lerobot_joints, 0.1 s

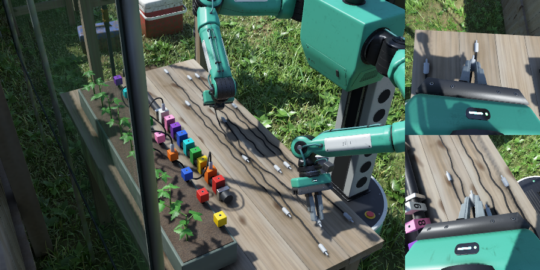R joints 99 15 -120 94 96 -103 2, 534 -159 71, -15 -64 -75, -96 28 -4, 11. L joints 96 63 -119 112 49 -93 -45, 542 490 59, 18 65 -74, 98 -20 6, 11. Torso joints 591. Base. Camera 1281 1196 1123, -36 -70 -61, -88 47 -1
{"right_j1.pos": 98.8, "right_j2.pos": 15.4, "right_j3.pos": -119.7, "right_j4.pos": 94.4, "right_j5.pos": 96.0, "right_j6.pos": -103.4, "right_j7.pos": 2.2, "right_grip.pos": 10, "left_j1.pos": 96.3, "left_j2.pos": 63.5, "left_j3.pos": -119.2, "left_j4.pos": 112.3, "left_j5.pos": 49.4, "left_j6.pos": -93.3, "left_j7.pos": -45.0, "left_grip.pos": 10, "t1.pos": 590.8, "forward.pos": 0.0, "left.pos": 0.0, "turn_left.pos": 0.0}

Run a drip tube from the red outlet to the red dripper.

{"right_j1.pos": 102.7, "right_j2.pos": 17.1, "right_j3.pos": -115.5, "right_j4.pos": 94.4, "right_j5.pos": 98.1, "right_j6.pos": -103.0, "right_j7.pos": 3.8, "right_grip.pos": 0, "left_j1.pos": 99.0, "left_j2.pos": 65.7, "left_j3.pos": -114.6, "left_j4.pos": 111.2, "left_j5.pos": 55.0, "left_j6.pos": -92.5, "left_j7.pos": -44.3, "left_grip.pos": 0, "t1.pos": 590.4, "forward.pos": -0.1, "left.pos": 0.1, "turn_left.pos": 0.0}
